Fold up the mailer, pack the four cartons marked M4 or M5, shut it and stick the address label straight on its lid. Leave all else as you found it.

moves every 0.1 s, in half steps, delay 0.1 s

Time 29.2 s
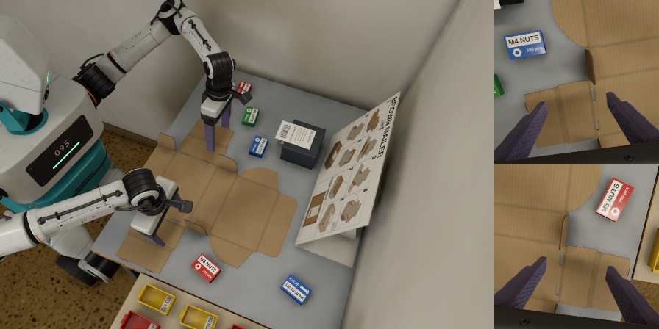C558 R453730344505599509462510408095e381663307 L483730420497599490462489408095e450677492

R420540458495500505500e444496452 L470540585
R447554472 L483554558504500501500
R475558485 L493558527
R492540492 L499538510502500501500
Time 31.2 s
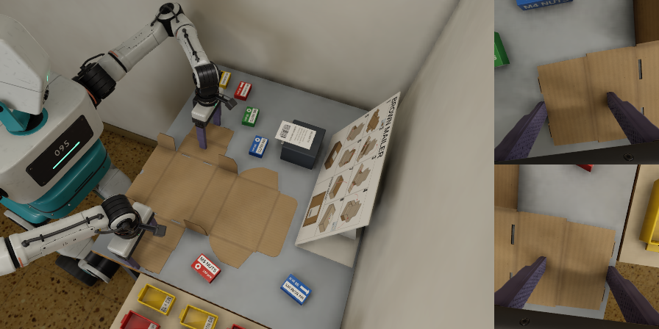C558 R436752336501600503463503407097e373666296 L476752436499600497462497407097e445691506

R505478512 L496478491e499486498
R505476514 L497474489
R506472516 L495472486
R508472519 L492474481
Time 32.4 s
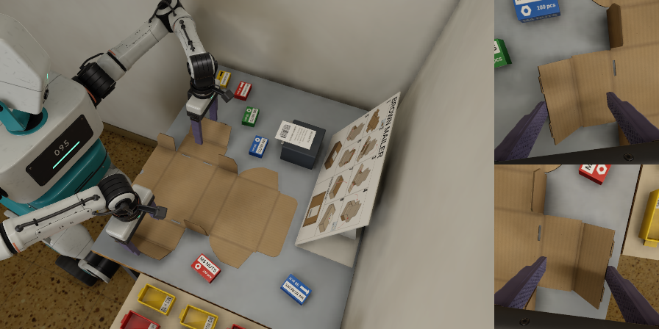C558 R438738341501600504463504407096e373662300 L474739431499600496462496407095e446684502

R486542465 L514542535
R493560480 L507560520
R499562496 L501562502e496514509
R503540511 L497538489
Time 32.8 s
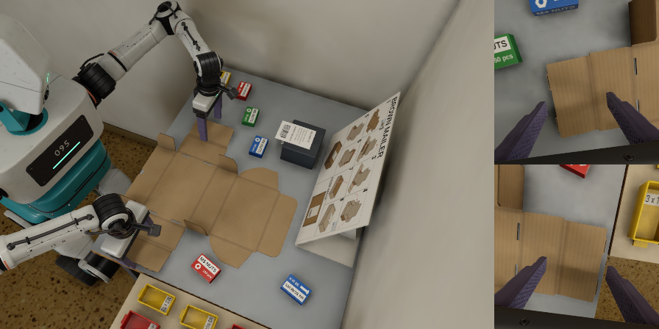C558 R435746334502600505463505407095e370665294 L477747438498600495462495408095e444691507

R507510520 L493508480
R509480521e508486517 L490482481
R508462517e502480517 L492462483
R508448523e500480516 L491448479
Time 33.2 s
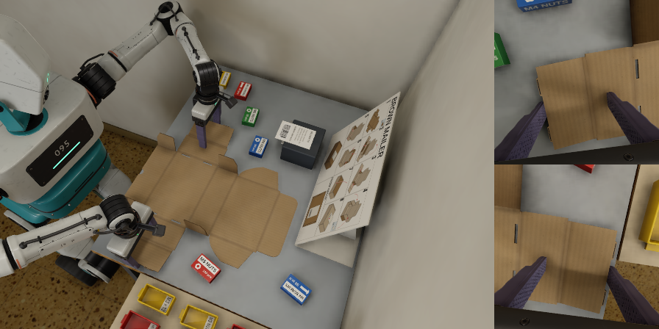C558 R436750337501600504463504407097e373666296 L476750435498600496462496407096e445689506

R511444528e503480519 L490444475
R512440532e506478526 L488440468
R515438539 L485438461
R518440548502500499500 L481440454498500501500
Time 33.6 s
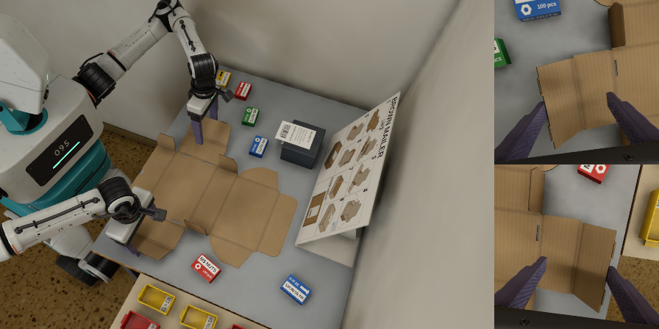C558 R438738342501600504463505407096e373661301 L474738430499600496462495408095e446683501

R521444553505500497465 L480444449495500503465
R517456544512500495500 L483456456489500503500
R514468533516500494460 L486468465484500506460
R515476537518500494460 L485476461481500508460
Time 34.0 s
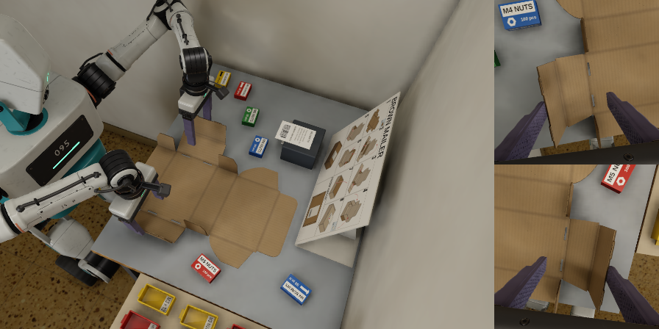C558 R442726352503600508463509408096e376658307 L470726420497600492462491408095e448676495

R518482548519500492465e505500503 L481482454481500508466
R523490556519500492500 L479490447481500508500
R524496558521500491500 L478496443479500509500
R525506562523500492500 L475506436479500509500e505502495
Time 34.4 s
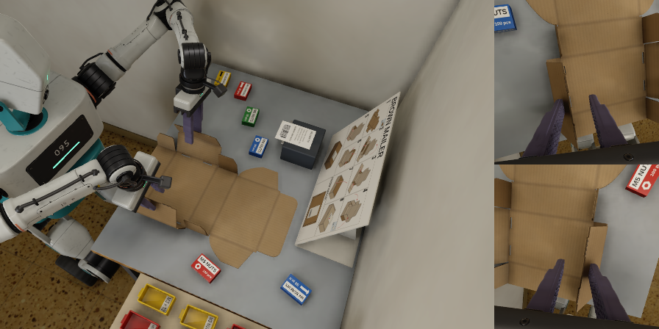C558 R446722362508597521464523410040e377659307 L466722410492597478463477410040e448675494

R526510560521500491500 L475512438479500509500e506502493
R517508539512500495500 L483510461486500505500
hold
hold
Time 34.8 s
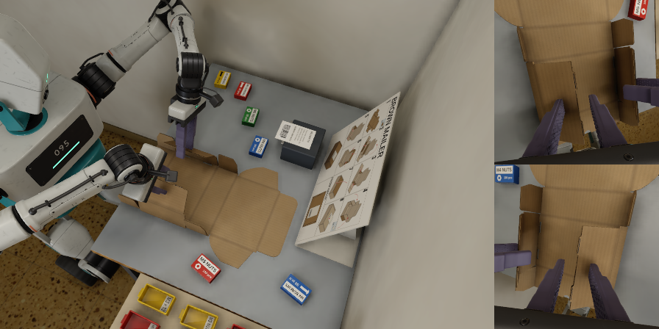C558 R451723374513593534465537414040e381662307 L461723398486593466465463414040e450676492

hold
hold
R492474492499506502540 L507480514500500500460
R484448481501516504540 L512462526
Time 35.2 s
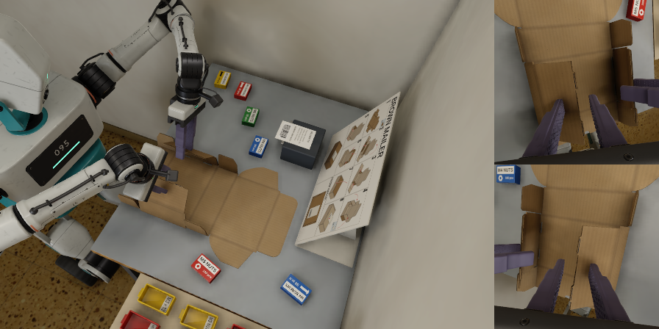C558 R451723374514593535465537414040e381662307 L461723398486593465465463414040e450676492

R483444479502530509540e467466506 L509454521495500503500
R484454481500544515540e470464513 L504460507491500504500
R476468488500552516538e477478502 L497486481488500505500
R467482493500552516500e476482498 L487514455486500505500
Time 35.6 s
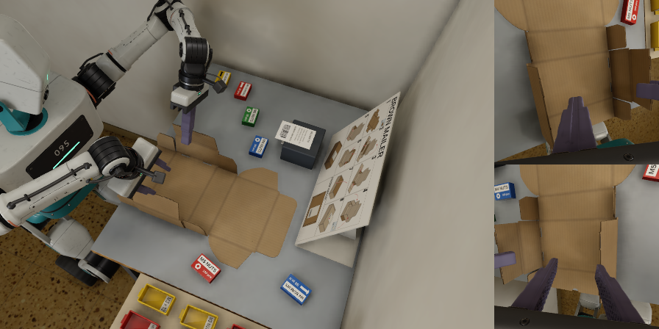C558 R448712370515594532445535424072e375656308 L463714402485591462466459415000e448676495

R463498499500552516500e470476505 L483530446486500507500
R460508504500552516500e475482502 L482536450484500506500
R457514505500552516500e480490497 L484538452484500506500
R457516505500552516500e477484502 L484540452484500506500
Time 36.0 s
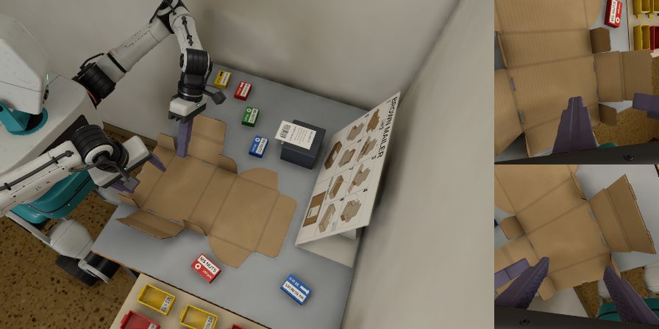C558 R439711370515596526416526453088e369652308 L459719392481586452468449420000e450679494

R455518505500552516500e479486501 L484542452484500506500
R453520504500552516500e481492495 L484542457484500506500
R454526500502552517500e478490498 L484542457484500506500
R455532499502552517500 L484542457484500506500
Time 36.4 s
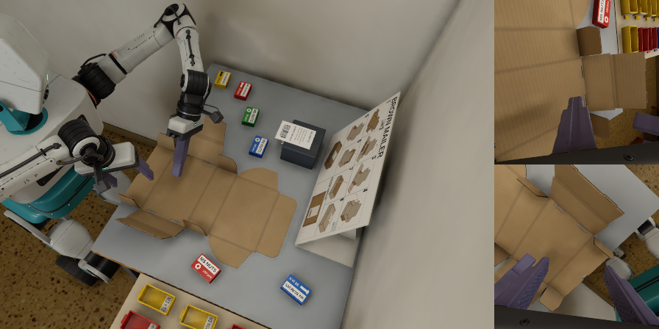C558 R429715371512597520402515490088e364649308 L456729381477579443470438427000e453683492

R462544496500550516500 L485542461486500505500
R470554494500548515500 L487540463489500503500
R481560495501534511500 L488534468
R488560497500518506500e509500506 L490526475
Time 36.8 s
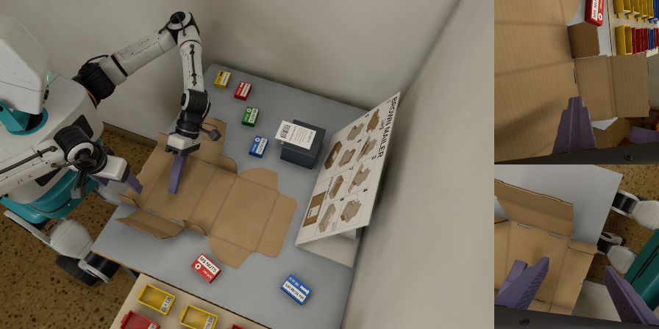C558 R421724370508598517404503529088e360646309 L453738372474571435473430434000e456688490

R496540499499508502500 L495514486
hold
R500500500500500500500
hold
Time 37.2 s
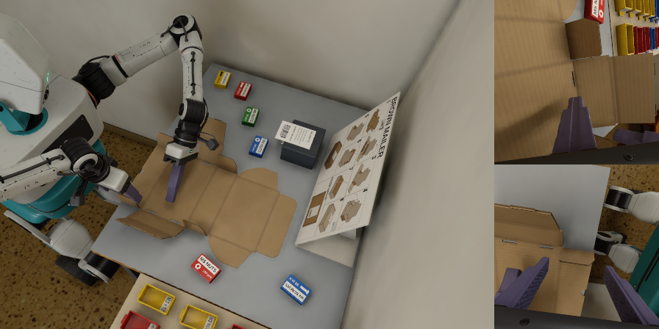C558 R420733370507598516407500537088e362646310 L451742369474571435473430434000e458688487

R500502500 L501504498
R501516498 L498526493e504500493
R502534499 L493550488e510508486
R504540499 L496552493e508512492
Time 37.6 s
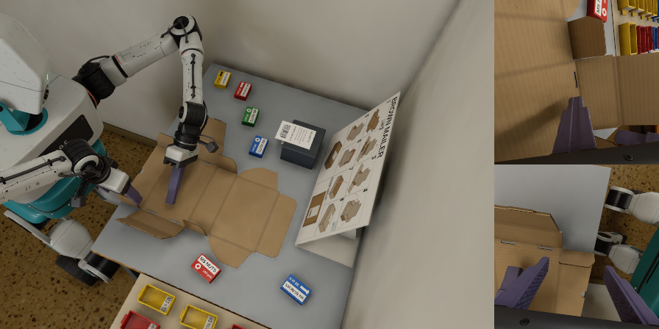C558 R420735369507598516407500537088e362646310 L451746368474571435473430434000e458688486

R506538500 L499538502e504514499
R511522497500502500500 L501518504e500504500
R519504490 Le500502500
R519492490
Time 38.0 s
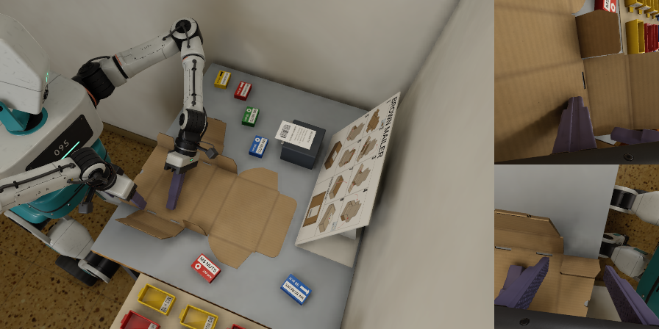C558 R422741369507598516408500538088e366648310 L450751367474570433473429436000e459690485

R516486496
R518484494
R520484493
R525482490497500495500 L499514504504500501500
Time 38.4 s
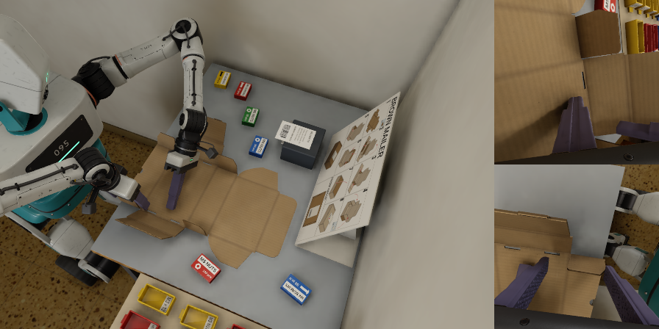C558 R424738368506598517408499538089e366649310 L450751367474570433473428436000e459691485

R528482489496500491500
R532482488495500486500
R537482485494500484500
R541486484492500481500
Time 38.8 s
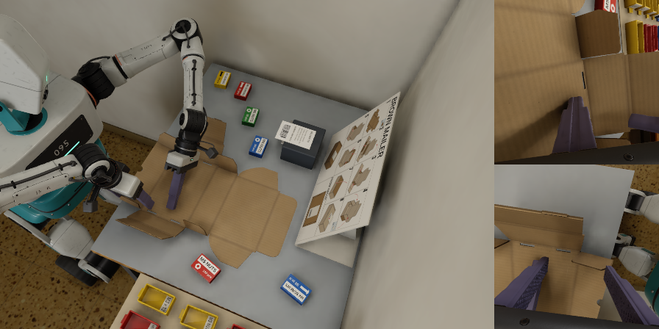C558 R429734366511598515408505538090e366648310 L450751367474570433473428436000e459691486

R543490484492500481500
R543496484492500481500e494486515
R543502484492500483500
R543510486495500488500
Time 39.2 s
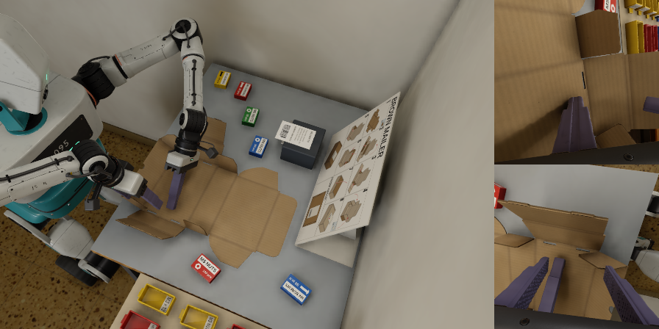C558 R437730363522597510409516537089e364646312 L451751367474570433473428436000e459691486

R541518486
R537526487498500499500
R535532486498500501500
R528534489499500502500
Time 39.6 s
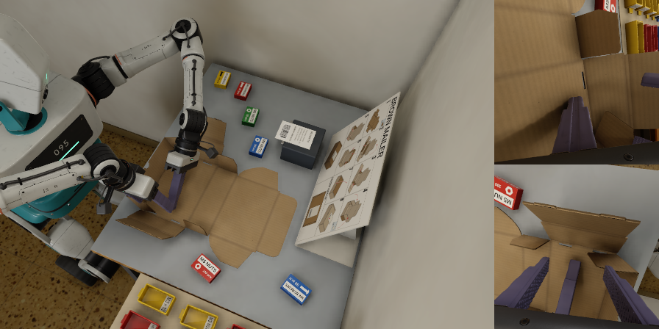C558 R445731361523597510409518537087e368648312 L451751367474570433473428436000e459690486

R521534489499500502500
R510530492
R501518496498498499539
R503490497499498504500
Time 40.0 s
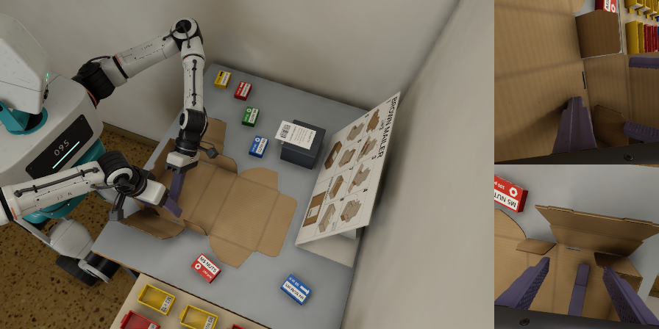C558 R449733359521597511409516538086e373652312 L451751367474570433473428436000e459690486

R517466490502498509500
R552468476503500511500
R577492464505500514500
R573518467505500514500
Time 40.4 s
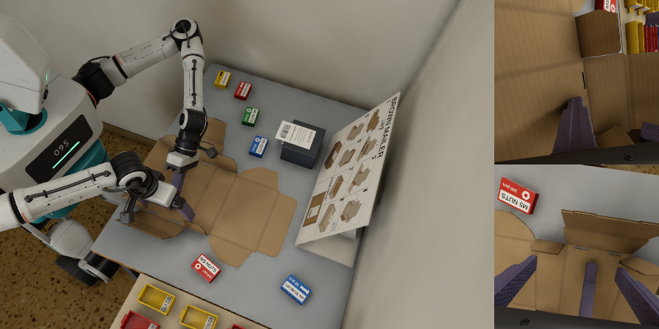C558 R459728354512598514408505538126e383658314 L451751367474570433473428436000e459690486

R550530476504500509500
R526522488503500505500
hold
hold
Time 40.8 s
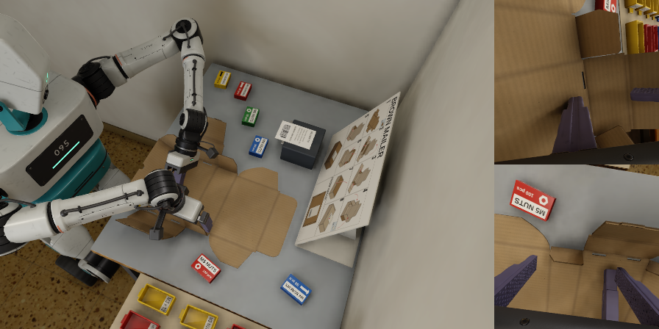C558 R465733351506598517407499538126e390666316 L451751367474570433473428436000e459690486

hold
R500518500
R499536502
R499542502
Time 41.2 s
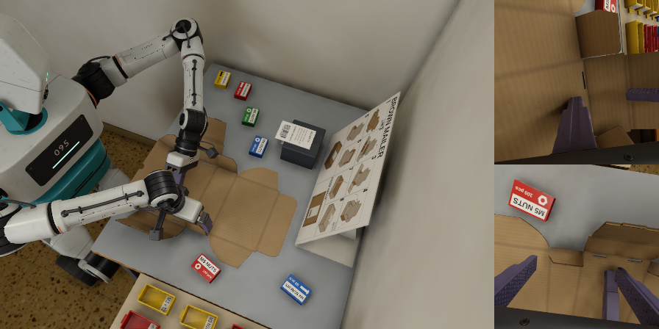C558 R465735351507598516407500538126e390666316 L451751367474570433473428436000e459690486

R497538503
R488522507
R481506510
R483492508
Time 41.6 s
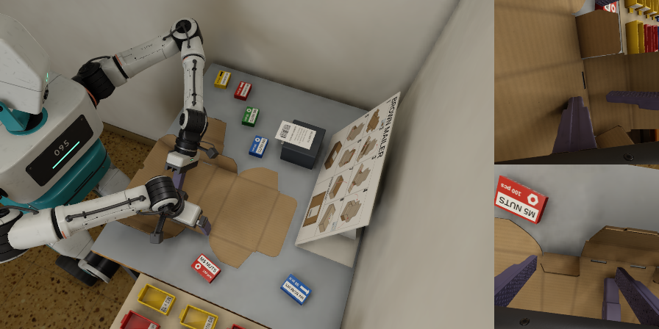C558 R463741352507598516407500538126e390668314 L451751367474570433473428436000e459690486

R488486505
R484486506
R481486508
R477484508502498507500
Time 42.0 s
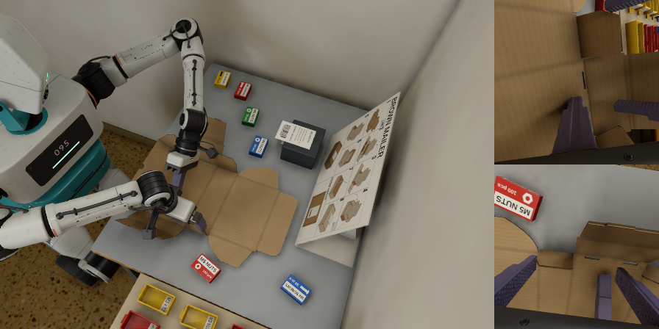C558 R460738353508598516408501538127e387665312 L451751367474570433473428436000e459690486

R474482512503498511500
R470484513505500514500
R467484516506500516500
R462488517508498519500
